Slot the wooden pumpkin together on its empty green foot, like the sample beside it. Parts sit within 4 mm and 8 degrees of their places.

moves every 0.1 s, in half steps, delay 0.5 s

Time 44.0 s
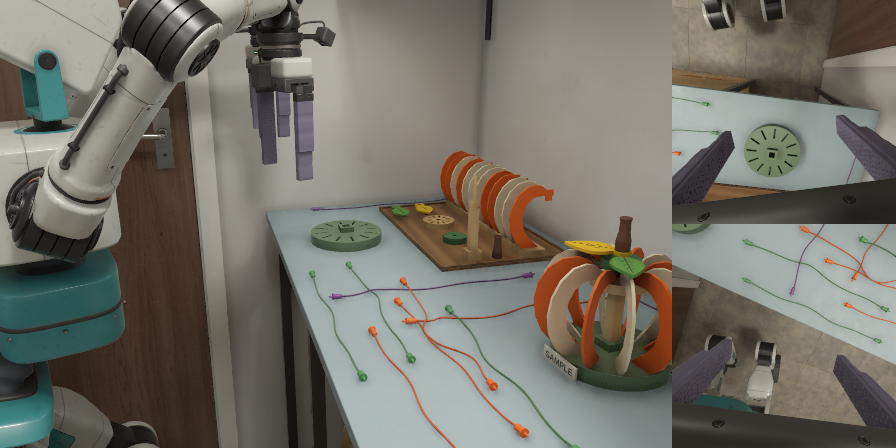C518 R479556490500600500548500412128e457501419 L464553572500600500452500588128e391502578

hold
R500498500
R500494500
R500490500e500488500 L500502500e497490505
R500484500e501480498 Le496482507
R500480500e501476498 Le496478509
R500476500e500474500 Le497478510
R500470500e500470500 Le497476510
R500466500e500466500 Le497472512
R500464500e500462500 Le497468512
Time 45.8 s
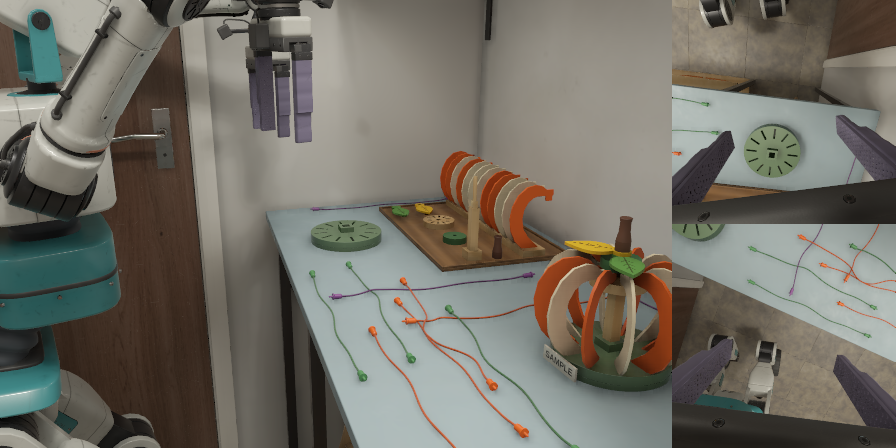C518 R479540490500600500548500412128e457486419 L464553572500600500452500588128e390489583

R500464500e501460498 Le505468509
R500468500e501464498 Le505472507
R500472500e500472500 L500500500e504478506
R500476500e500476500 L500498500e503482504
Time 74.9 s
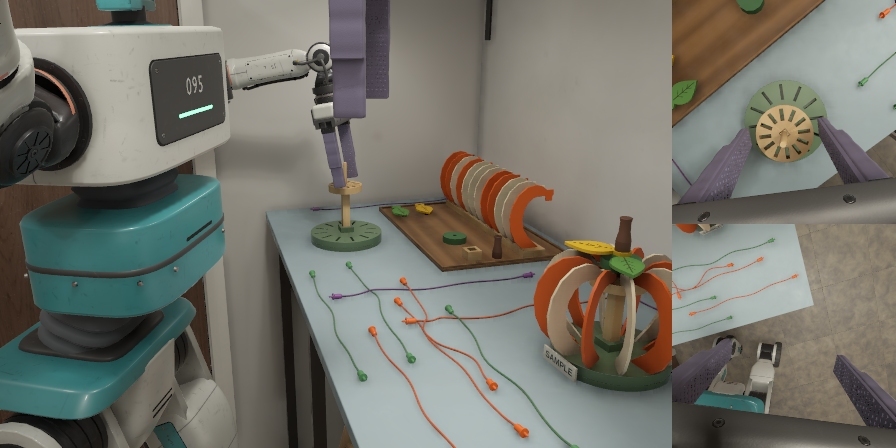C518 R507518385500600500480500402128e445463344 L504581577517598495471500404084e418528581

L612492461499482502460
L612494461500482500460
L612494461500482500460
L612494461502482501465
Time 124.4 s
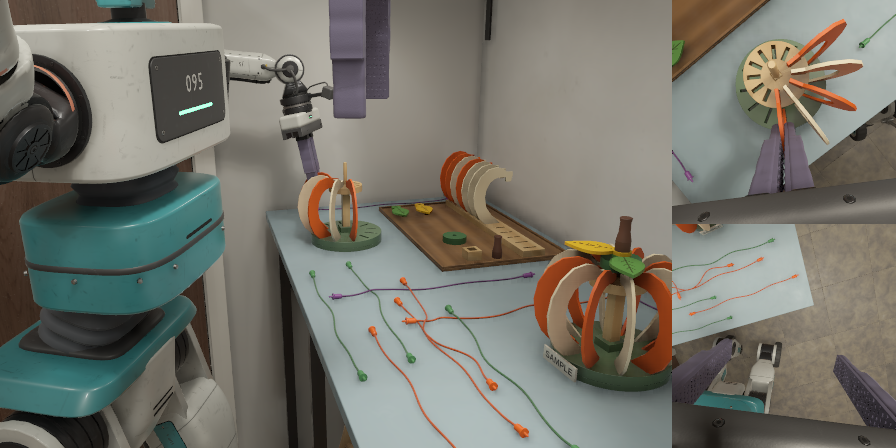C518 R507518385500600500480500402128e445463344 L486588583519598493470499404003e400513572

L495476502
L492456503e488500492
L489448504
L494450504
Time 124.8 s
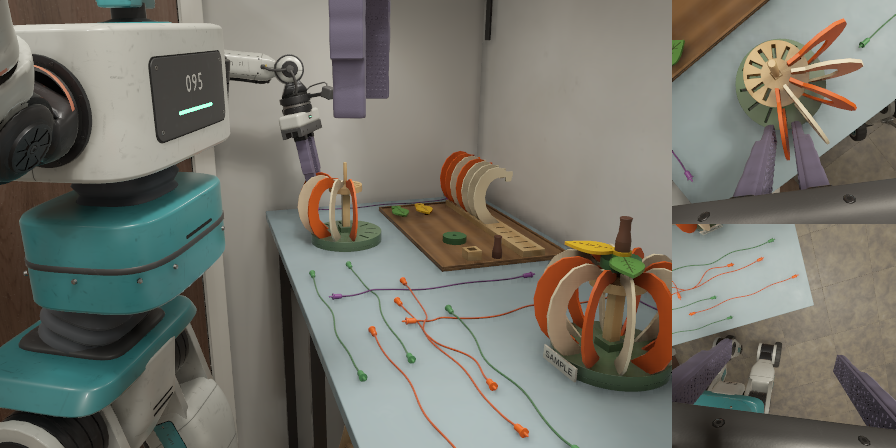C518 R507518385500600500480500402128e445463344 L486588583519598494471500404020e400513572

L508460506500496500500
L531472510500492500500
L563482517501490498500
L591490522501486498504
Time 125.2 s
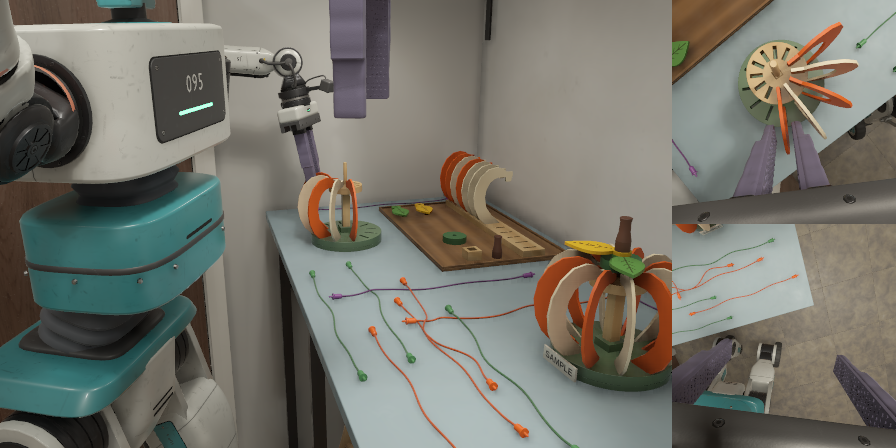C518 R507518385500600500480500402128e445463344 L485582583519598494471500404020e399512571

L609496522502482496500e595502546
L618498518502480496500e600510542
L620498514500482496500e601512534
L621502512501482494500e608512526
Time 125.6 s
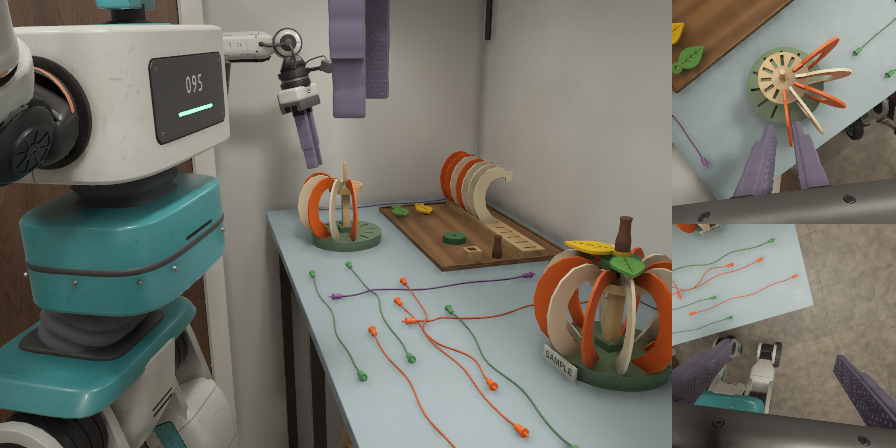C518 R507518385500600500480500402128e445463344 L489574585520598495474500403020e405510574

L621502512503482495500e605522518
L621500512503482495500
L623500513501480494500
L621502512501480494500
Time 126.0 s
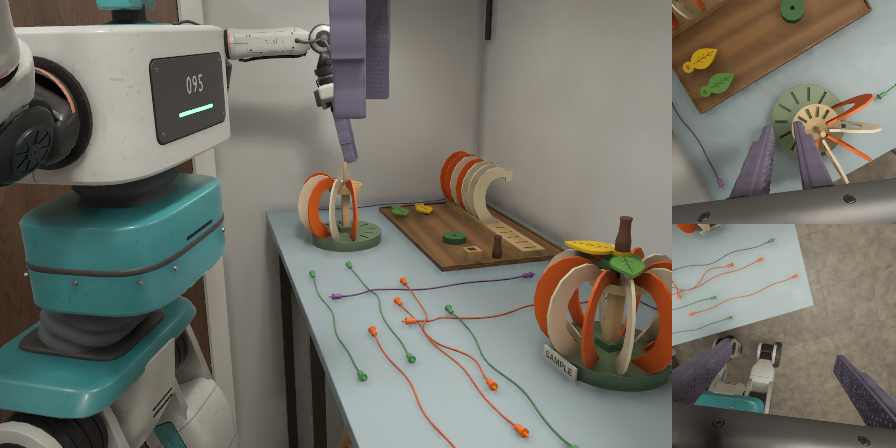C518 R507518385500600500480500402128e445463344 L513572589522598498487500401024e427511583

L621502512503482495500
L620502514504482493500
L616502514504482493500
L600502513503484495500
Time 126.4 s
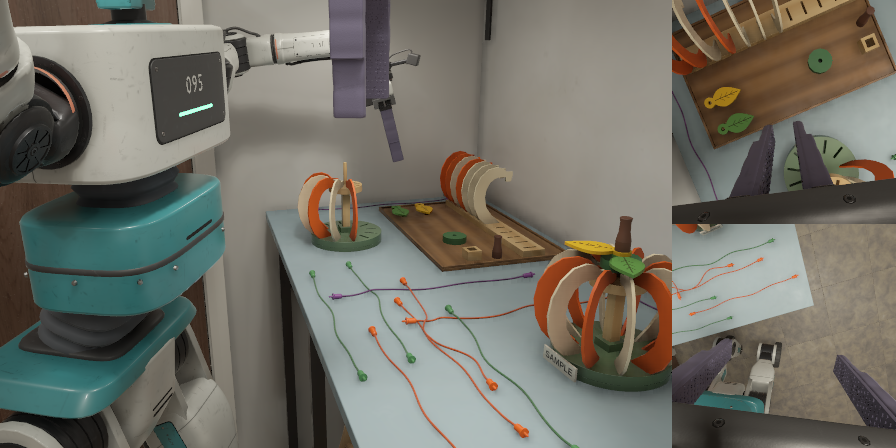C518 R507518385500600500480500402128e445463344 L536573591525597500499501400024e445514585

L573508509503488495500
L545512508503492495500
L521506508
hold
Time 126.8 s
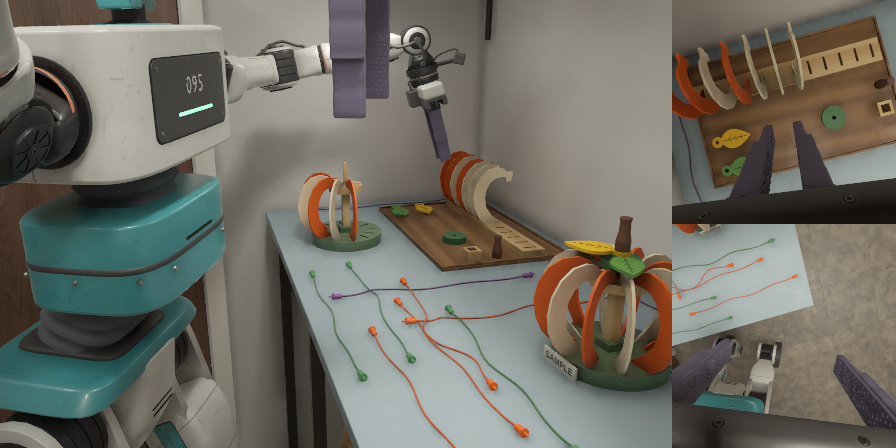C518 R507518385500600500480500402128e445463344 L562573593527596504513500401024e471522581

hold
L499500502
hold
hold
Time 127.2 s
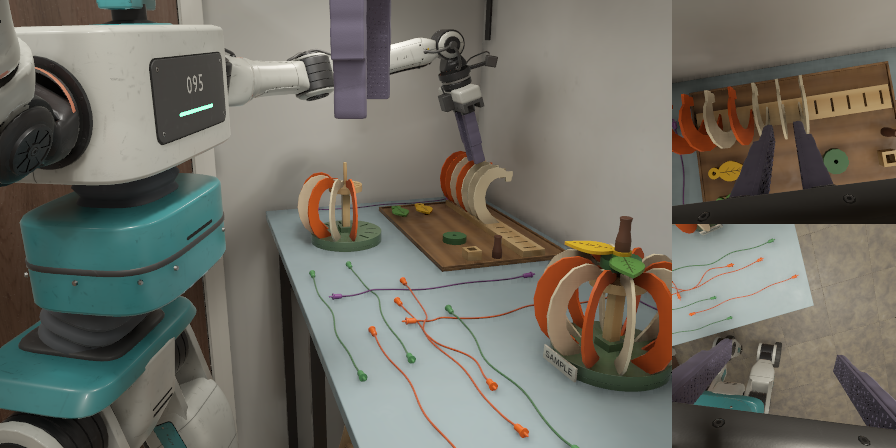C518 R507518385500600500480500402128e445463344 L579576595529595506522500402024e487525572

L504510500
L510526503
L514538503
L514544503
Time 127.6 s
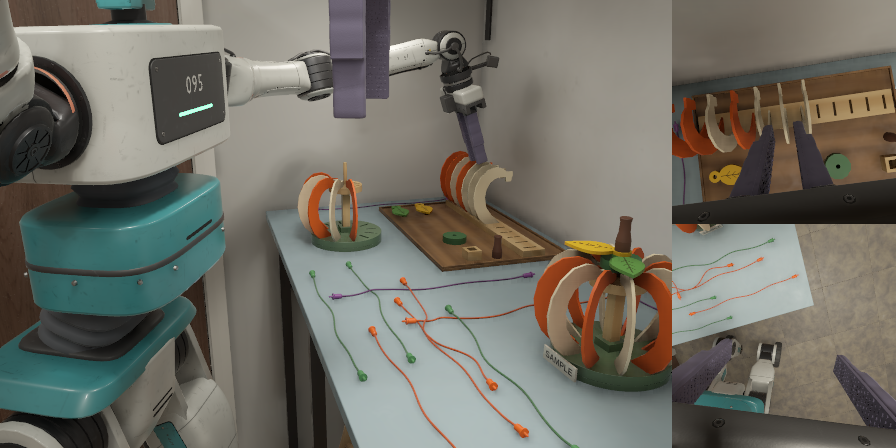C518 R507518385500600500480500402128e445463344 L580576595530595507522500403024e488525572

L513542502
L512536503
L507524504
L504510502
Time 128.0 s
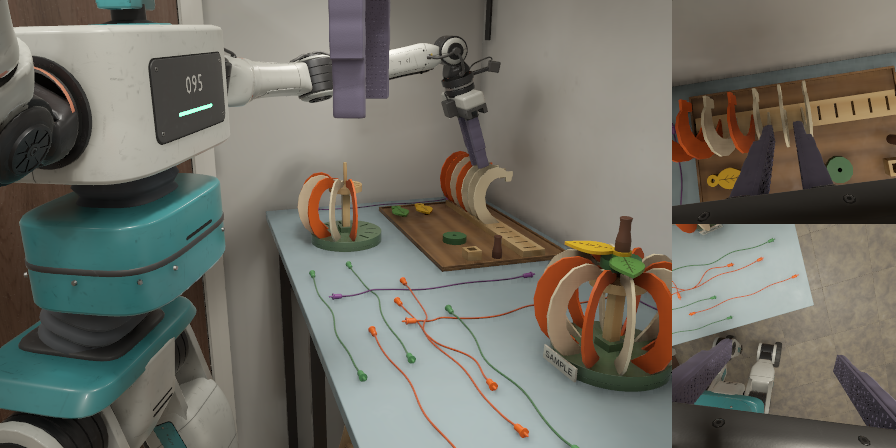C518 R507518385500600500480500402128e445463344 L581579596530595507522500402024e488526571

hold
L500498500500500500476
hold
hold
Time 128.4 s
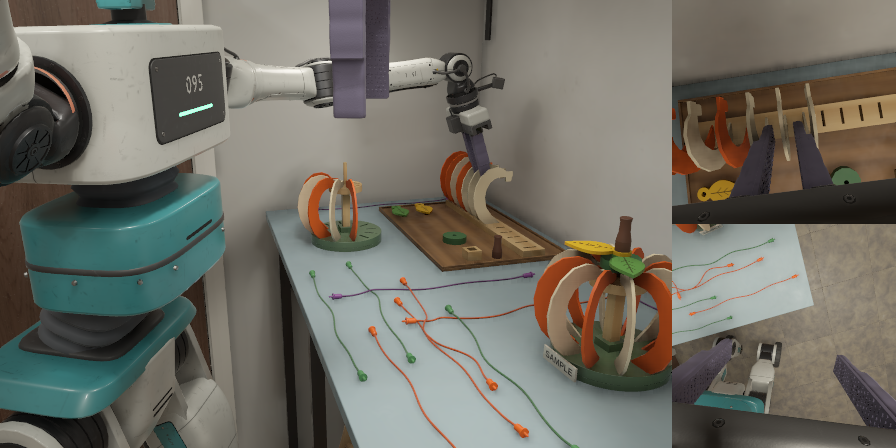C518 R507518385500600500480500402128e445463344 L584588596530595507522500402024e492528569

hold
hold
hold
hold
hold
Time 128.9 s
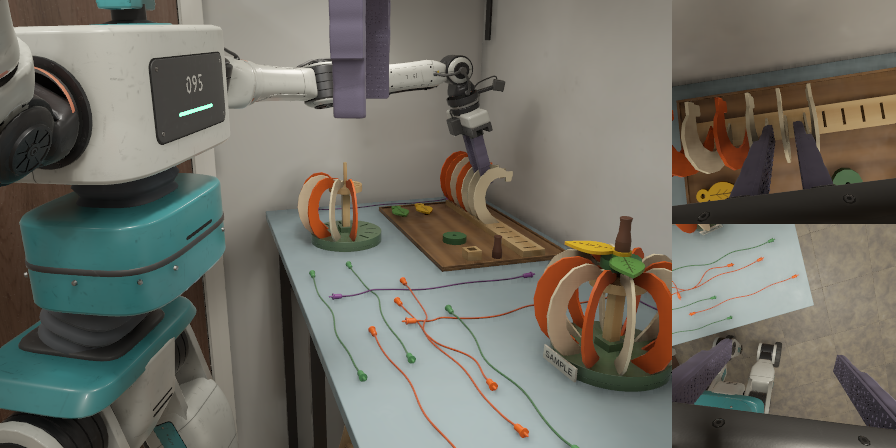C518 R507518385500600500480500402128e445463344 L584588596530595507522500402024e492529568

L500486500
L500472500
L498466499
L494466499500504500500
L480468499499508502500
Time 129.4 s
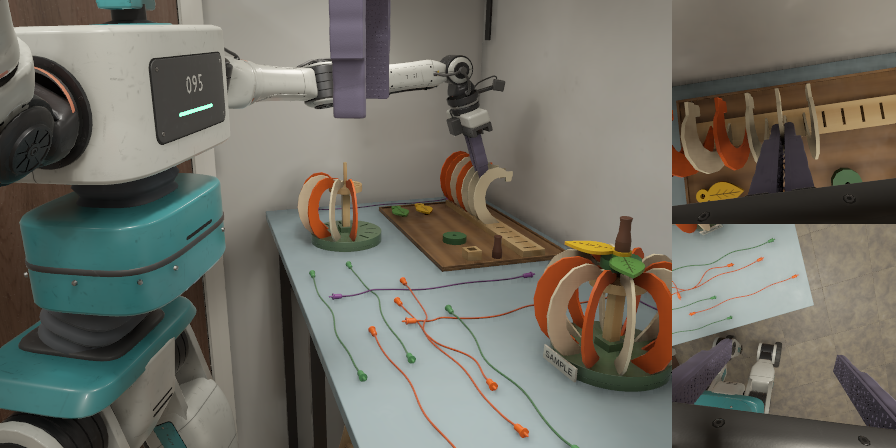C518 R507518385500600500480500402128e445463344 L584588596530595507522500402003e492529568

L464474500499512502500
L440482495499520502500
L418490495500526504500
L395496496500532504500
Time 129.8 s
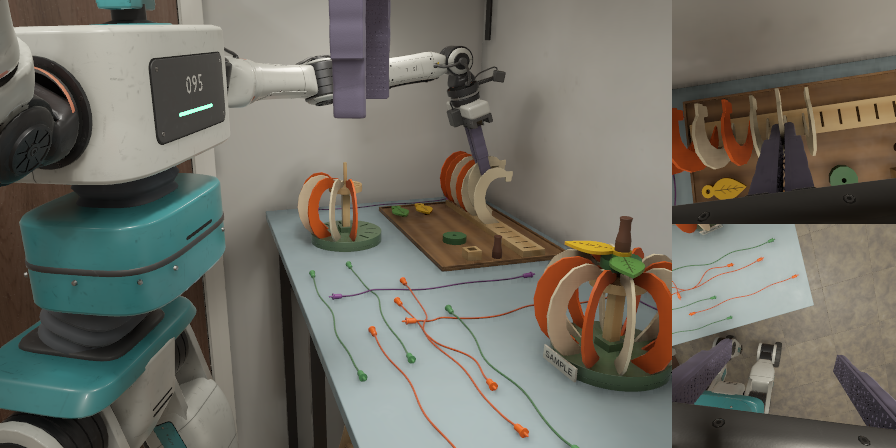C518 R507518385500600500480500402128e445463344 L584583596530595507522500402003e492527568

L383498494498536504500
L377498491496538505500
L377500491496538505500e386458520
L378502494496538503500e391464509
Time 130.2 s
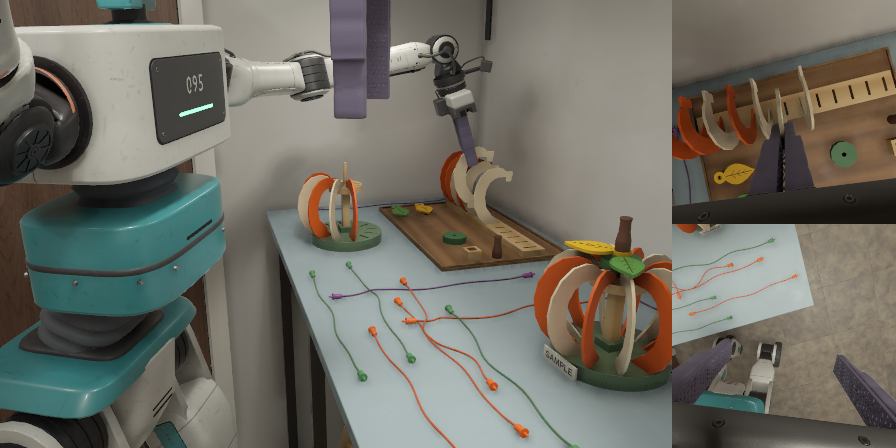C518 R507518385500600500480500402128e445463344 L571577596529596504508501400003e479525577

L378502494497538501500e389468499
L376500493497538501500e395470491
L377500491497538501500e397478483
L378500494496538498500e404486478
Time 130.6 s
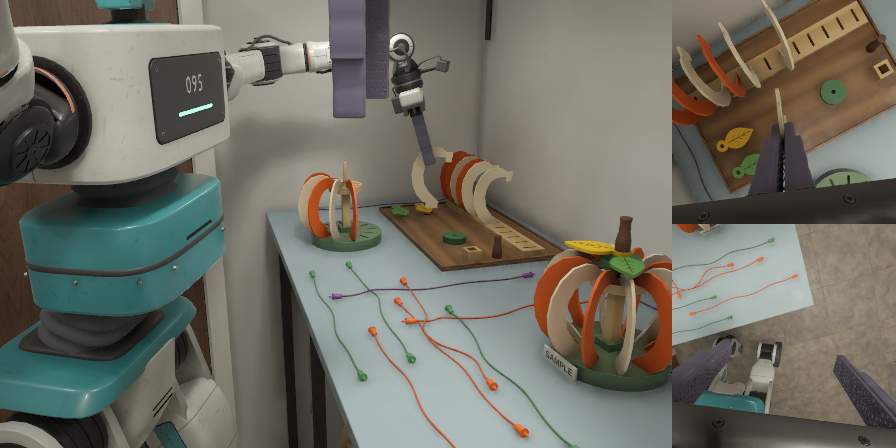C518 R507518385500600500480500402128e445463344 L545577595527596496480501402003e453516585

L381502493496538498500e407496472
L392502489496536498500e417502470
L407504486496532498500e434502472
L435510486498526499500e452508479
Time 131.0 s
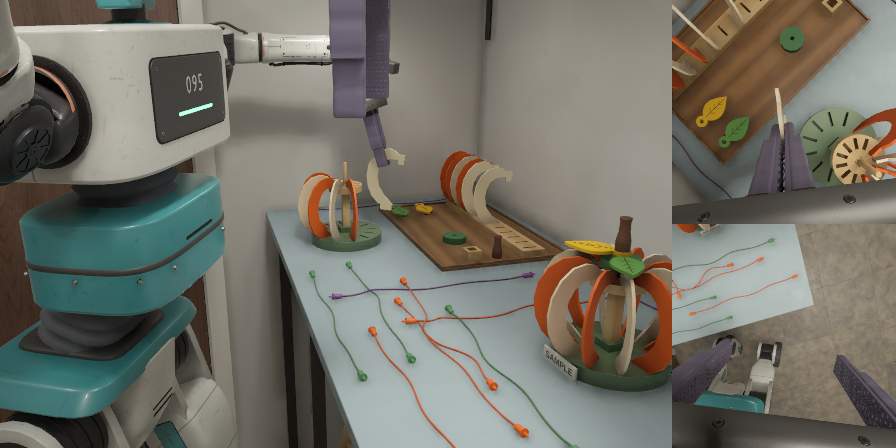C518 R507518385500600500480500402128e445463344 L522577594525596488457500410003e435510584

L464514491500518500500e478506489
L486512497500508500500e493504496
hold
L500500500
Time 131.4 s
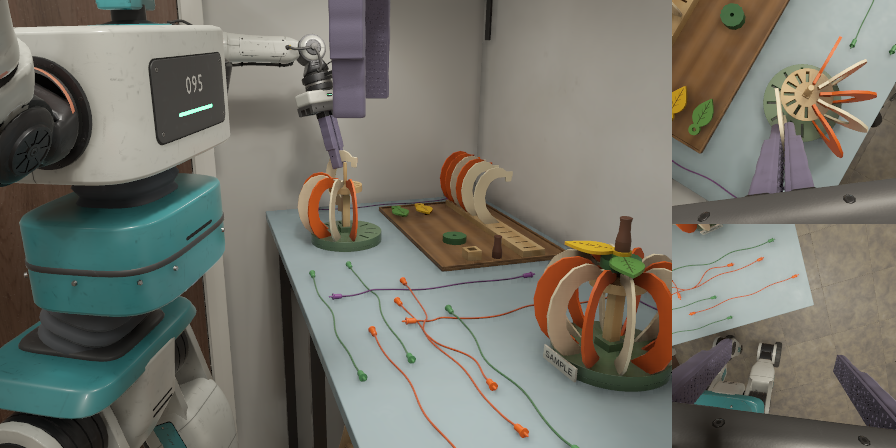C518 R507518385500600500480500402128e445463344 L495578591523595479432500426003e410509577

L500500500500500500500
hold
L503504499
L505506498499500502500
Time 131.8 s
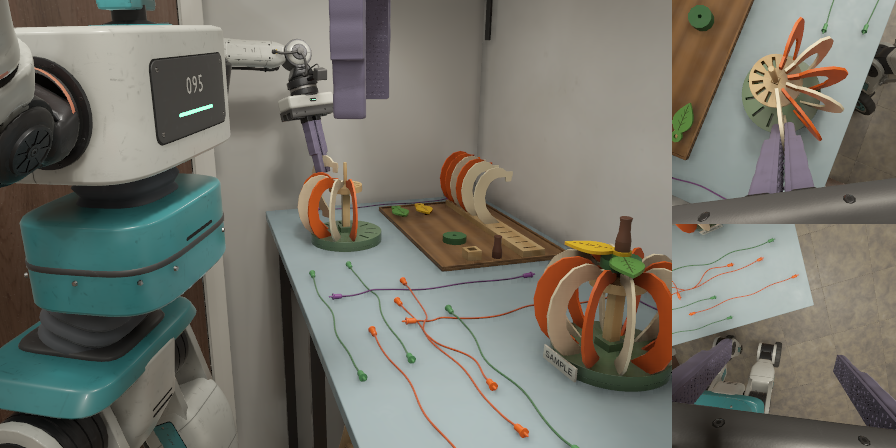C518 R507518385500600500480500402128e445463344 L490580590521595477426500432003e407510576

L507508499
L507510499
L504512500
L502510501
L500510500
L500512500
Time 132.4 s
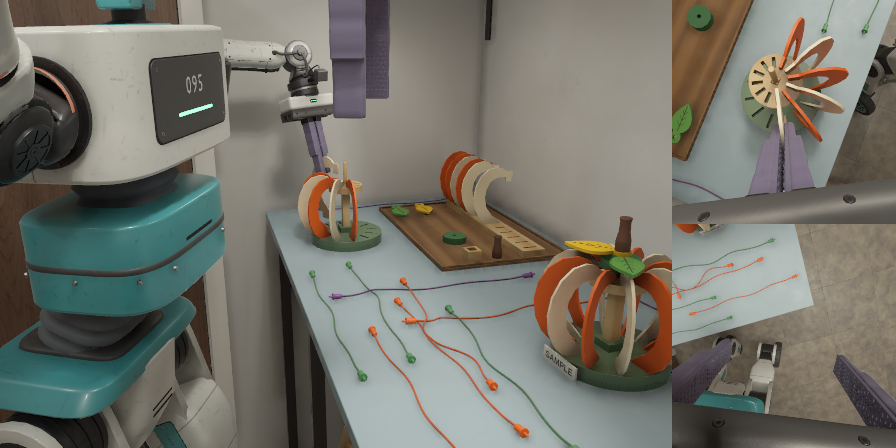C518 R507518385500600500480500402128e445463344 L491580590521595477426500432003e408510576

L500512500
L500510500
L500510500
L500512500
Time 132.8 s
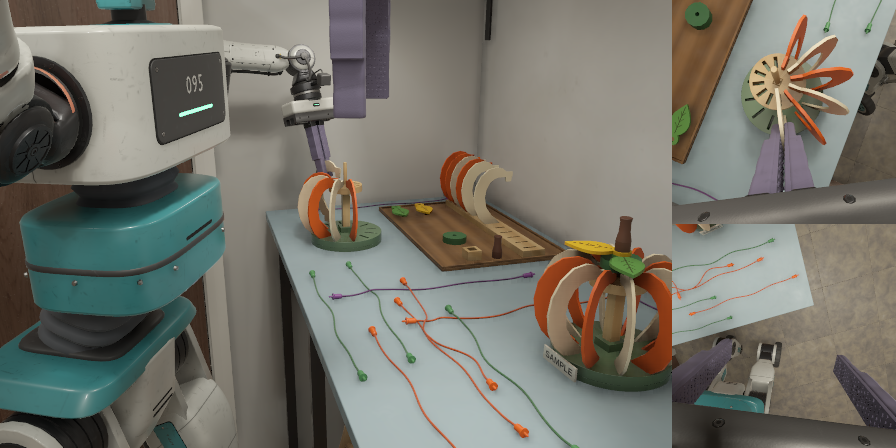C518 R507518385500600500480500402128e445463344 L492583590520595477426499432003e409511577

L500512500
L500508500
L500504500
hold
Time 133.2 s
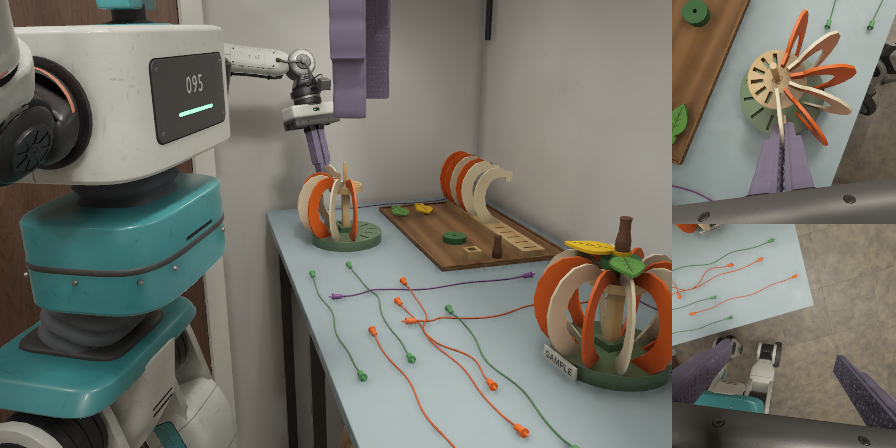C518 R507518385500600500480500402128e445463344 L492585590520595477426499432003e409511577

hold
L500500500500500500517
hold
hold
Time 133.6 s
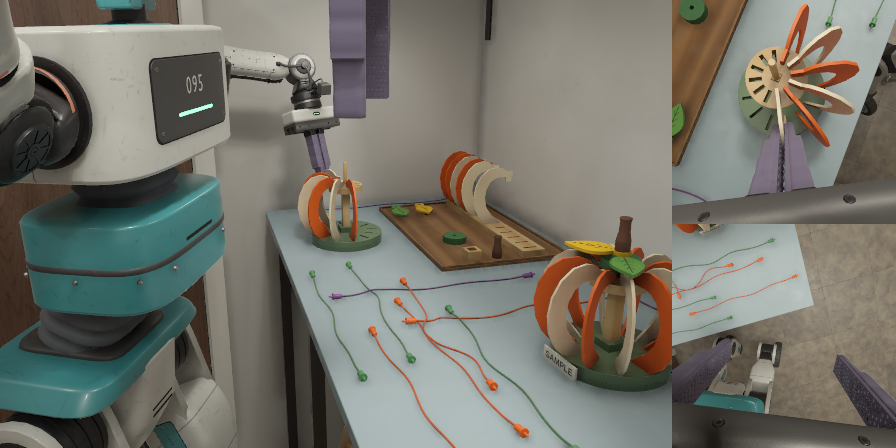C518 R507518385500600500480500402128e445463344 L492588590520595477426499432003e409511577

hold
L500498500
L496482505
L490460511
L489448513
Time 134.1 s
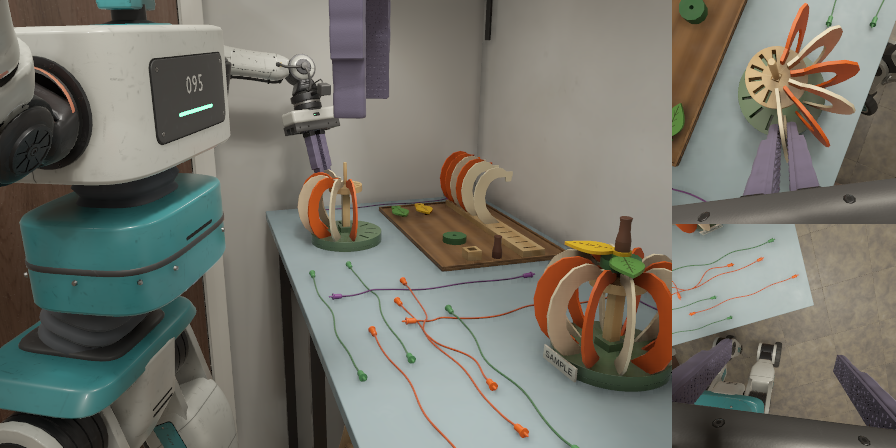C518 R507518385500600500480500402128e445463344 L492588590521595477426499432019e409511577

L491450514499496502500
L508462520501486503500
L528474529503474504504e523496511
L556480550504456506500
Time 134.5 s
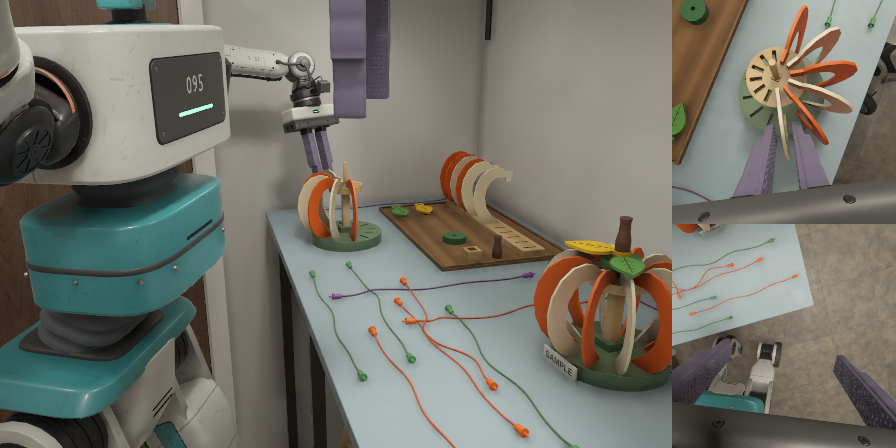C518 R507518385500600500480500402128e445463344 L491585590521595477426499432020e409511577

L581478571504438506500
L595478580504430506500
L600476582505426503500
L598478581504426500500
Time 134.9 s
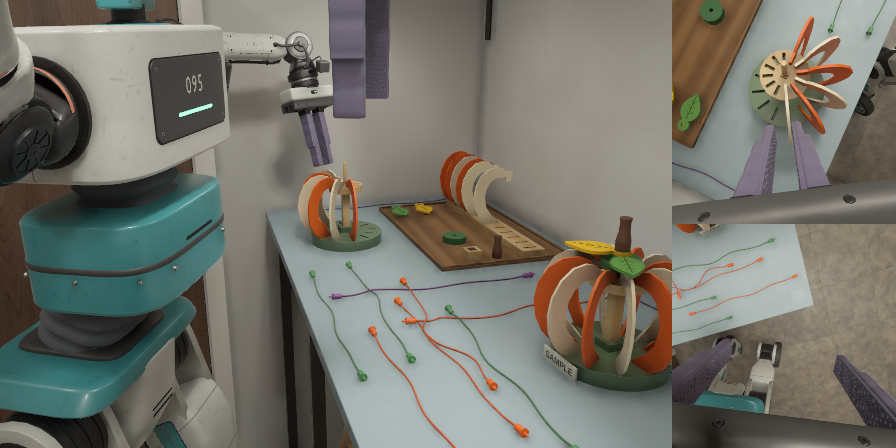C518 R507518385500600500480500402128e445463344 L491575594521595479432499427020e409508576

L592478576505430498500
L573482560504444495500e571524510
L552488543504462495500e549522504
L528492525504480495500
